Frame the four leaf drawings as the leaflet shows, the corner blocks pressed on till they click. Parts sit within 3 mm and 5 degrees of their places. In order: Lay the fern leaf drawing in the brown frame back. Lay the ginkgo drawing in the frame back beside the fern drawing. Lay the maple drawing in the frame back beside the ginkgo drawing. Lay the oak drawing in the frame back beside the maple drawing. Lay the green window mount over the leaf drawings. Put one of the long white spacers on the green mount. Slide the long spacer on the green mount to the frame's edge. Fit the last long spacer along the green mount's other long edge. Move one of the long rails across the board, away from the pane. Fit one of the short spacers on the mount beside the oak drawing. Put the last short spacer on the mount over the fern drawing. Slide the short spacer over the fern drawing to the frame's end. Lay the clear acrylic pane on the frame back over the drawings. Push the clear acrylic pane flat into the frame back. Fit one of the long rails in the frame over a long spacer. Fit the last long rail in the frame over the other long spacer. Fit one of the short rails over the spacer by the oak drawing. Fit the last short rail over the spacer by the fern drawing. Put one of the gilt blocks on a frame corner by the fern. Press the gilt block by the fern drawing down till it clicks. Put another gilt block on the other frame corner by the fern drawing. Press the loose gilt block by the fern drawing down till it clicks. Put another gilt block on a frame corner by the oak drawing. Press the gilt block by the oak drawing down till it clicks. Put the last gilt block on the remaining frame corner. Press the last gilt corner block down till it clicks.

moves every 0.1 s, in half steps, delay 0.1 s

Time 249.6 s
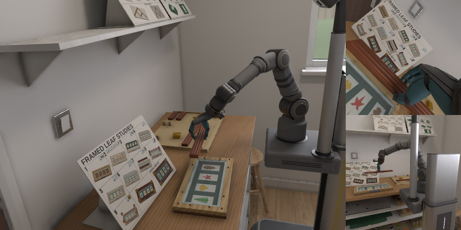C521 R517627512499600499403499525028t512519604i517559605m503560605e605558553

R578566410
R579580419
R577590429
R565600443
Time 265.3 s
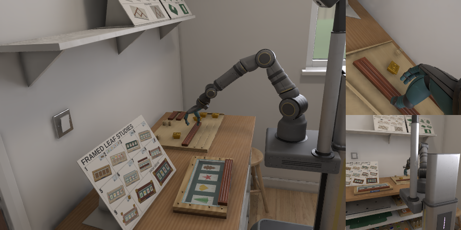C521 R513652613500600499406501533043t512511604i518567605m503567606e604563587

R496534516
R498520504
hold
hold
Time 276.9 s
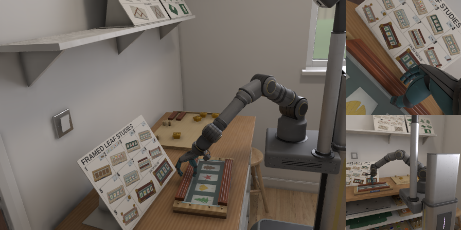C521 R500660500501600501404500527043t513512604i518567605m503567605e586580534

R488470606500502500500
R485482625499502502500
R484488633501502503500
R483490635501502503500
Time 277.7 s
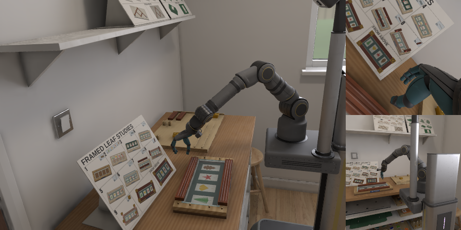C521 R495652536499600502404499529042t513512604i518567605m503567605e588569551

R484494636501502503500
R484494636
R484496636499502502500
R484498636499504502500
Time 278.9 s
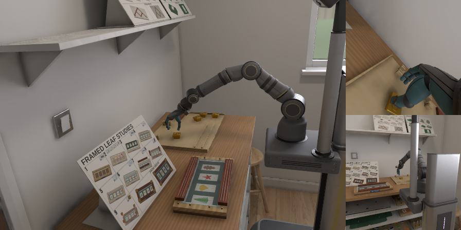C521 R486652604496600502405495532042t513512604i518567605m503567605e585576584

R484504631
R484504627501502503500
R487504613
R490504589501502503500
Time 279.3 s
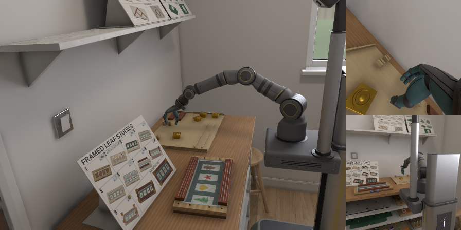C521 R483653626495600502406494532042t513512604i518567605m503567605e583587595

R494502560
R497500532
hold
hold
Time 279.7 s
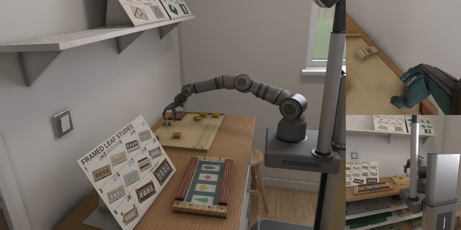C521 R482653638494600502406494533042t513512604i518567605m503567605e581596599

hold
R500500500 B500499500
B500492500
B500480500
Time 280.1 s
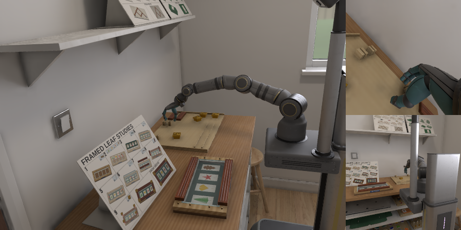C521 R482653638494600503406493533042t513512604i518567605m503567605e581597600

B500465500
B499453500
B499444500
B499439501
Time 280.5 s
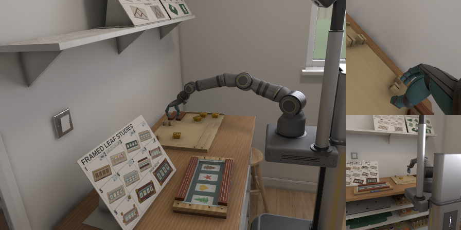C521 R487653653494600503406493533042t513512604i518567605m503567605e586597612

B499438501
B499442500
B500449500
B500460500
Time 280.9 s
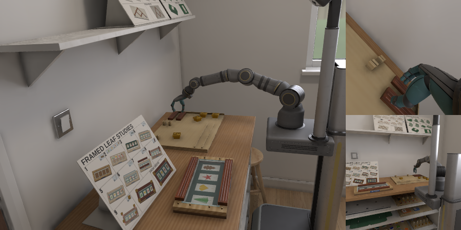C521 R496653677494600502406493533042t513512604i518567605m503567605e594597635

B500474500
B500488500
hold
hold
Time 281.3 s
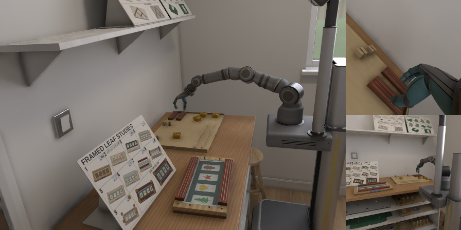C521 R498653686494600502406493533042t513512604i518567605m503567605e598597647

hold
hold
R502500505
R504502509
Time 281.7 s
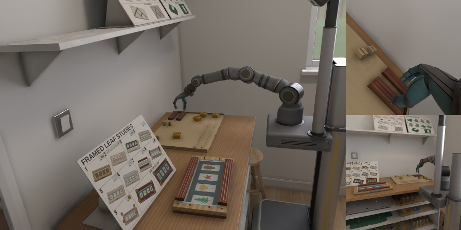C521 R498653685494600503406493533042t513512604i518567605m503567605e598597647

R504514509
R504524506
R501524503
hold
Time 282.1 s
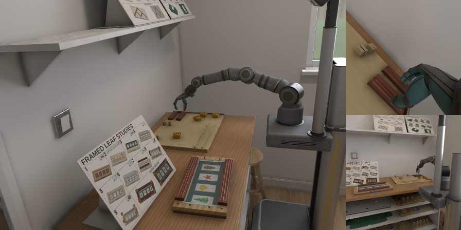C521 R499656687494600503406493533042t513512604i518567605m503567605e598598647

R500504500
hold
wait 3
R500516500499500502500
R500534500
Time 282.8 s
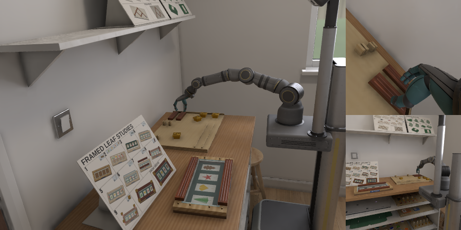C521 R499657686494600503406493533042t513512604i518567605m503567605e598599648

R500546500
R500544500
R500536500
R500528500
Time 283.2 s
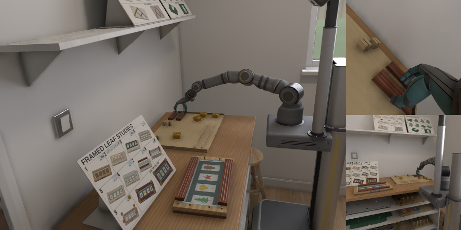C521 R499663686493600502406493533042t513512604i518567605m503567605e597601648

R502518501
hold
hold
R500500500
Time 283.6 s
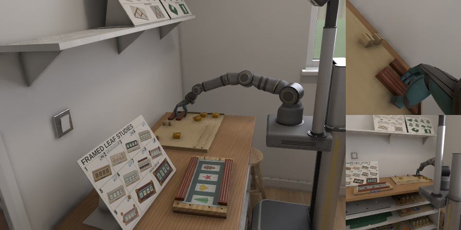C521 R499667686493600502406493533042t513512604i518567605m503567605e597603648

hold
Rt499500500
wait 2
Rt500505500i500495500m500495500
hold
Rt500505500i500495500m500495500
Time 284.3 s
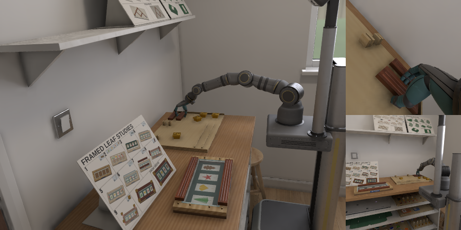C521 R499667686493600502406493533038t513514604i518564605m503565605e597603648

Rt500504500i500495500m500495500
Rt500504500i500495500m500495500
Rt500499500i500499500m500497500
Rt501510498i500494499m500497499
Rt501520495i500488497m500494498
